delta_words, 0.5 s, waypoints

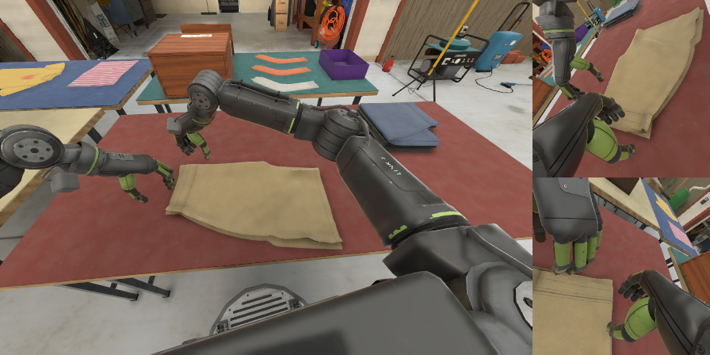R -213 375 411, 7 100 -1, -92 7 40, 52, tips 15 13 124, 21 80 125, 4 80 125, -12 81 121, -28 83 109. L -291 387 275, 5 100 -7, -73 -1 -68, 50, tips 15 -15 125, 21 -79 125, 4 -80 125, -12 -80 122, -28 -82 109. Base. Head -14 50. Camera 1243, 0 77 64, 100 0 0

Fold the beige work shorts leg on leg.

R left 59 down 48 near 10 tipnear 1 ccw 19 tipright 1 open 1t500500500i500501500m500500500r499500501l500500500 L right 22 down 35 near 12 tipaway 8 cw 27 tipright 4 open 1t500500500i500500500m500500500r500500499l500500500 B500500500
